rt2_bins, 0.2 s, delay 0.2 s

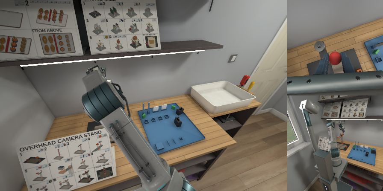R 732 175 322, 48 -14 -86, -27 -96 0, 29. Base. Camera 7 124 775, 77 -24 -59, -30 -96 0

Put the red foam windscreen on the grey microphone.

0 114 139 127 128 128 128 188 128 128 128
